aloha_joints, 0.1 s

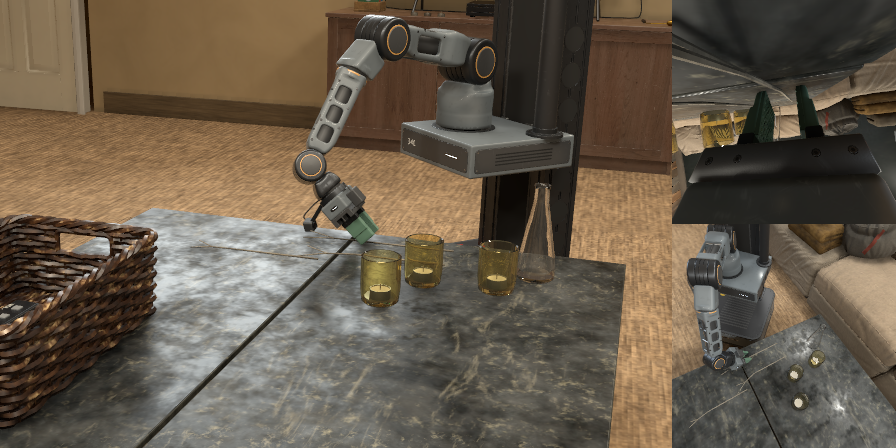R joints -15 70 77 41 66 31, 469 226 488, -50 49 -71, -71 -71 0, 28. Torso joints 249. Camera 1446 1858 1097, -46 -84 -30, -88 48 2
[-0.260, 1.230, 1.336, 0.722, 1.156, 0.546, 0.30, 0.249]

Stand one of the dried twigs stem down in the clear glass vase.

[-0.259, 1.232, 1.338, 0.728, 1.150, 0.546, 0.26, 0.249]
